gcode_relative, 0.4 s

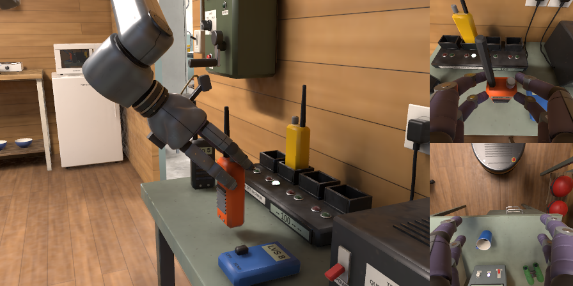R 618 17 281, 0 0 -100, 0 100 0, 151, tips 22 -87 176, 22 87 176, -22 87 176, -22 -87 176. L 608 676 135, 0 72 -69, 100 0 0, 51, tips 22 35 175, 22 -35 175, -22 -35 175, -22 35 175. Camera 1254 396 364, -90 35 -25, 37 93 -1

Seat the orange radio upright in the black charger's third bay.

T2 G91 G1 X-8.5 Y49.7 Z59.8 A-0.1 B-0.1 C-0.2 S36.8
